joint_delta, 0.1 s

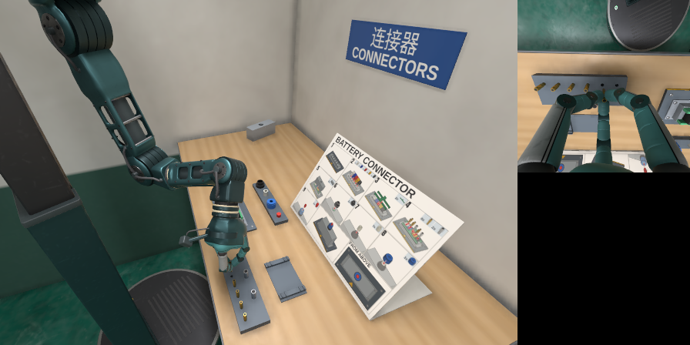R joints 70 10 99 -38 -94 -114, 146 -373 867, 0 0 -100, 80 61 0, 3, tips 0 -9 151, 9 5 152, -9 5 152. Torso joints 745. Base. Camera -83 -735 1432, 56 60 -56, 72 -69 -2

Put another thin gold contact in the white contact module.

R456465592503468450497t500506497i490495494m510494494 B500500500
